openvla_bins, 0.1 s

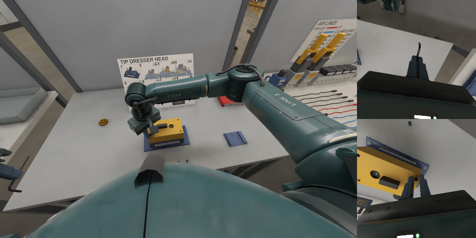R -125 64 515, -1 64 77, -67 56 -48, 16. L -459 153 329, 0 64 76, -98 14 -11, 4. Base. Head -10 50. Camera 1398, 0 -64 -77

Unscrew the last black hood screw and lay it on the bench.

128 127 128 127 156 162 36 128 128 128 128 128 128 1 128 128 128 128 128
